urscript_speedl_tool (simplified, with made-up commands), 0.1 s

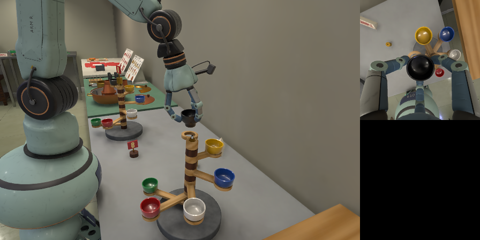R 35 239 586, 29 96 3, -43 15 -89, 51, tips 0 -33 146, 29 17 146, -29 17 146. Base. Camera 595, 1 40 92, 100 -2 0

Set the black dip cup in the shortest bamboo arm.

speedl(in_tool([-0.072, 0.023, 0.005, -0.07, -0.11, -0.18]), a=5)
rq_move(189)
set_thumb([0.000, 0.000, 0.000])
set_index([0.000, 0.000, 0.000])
set_middle([0.000, 0.000, 0.000])
set_base([0.000, 0.000, 0.00])
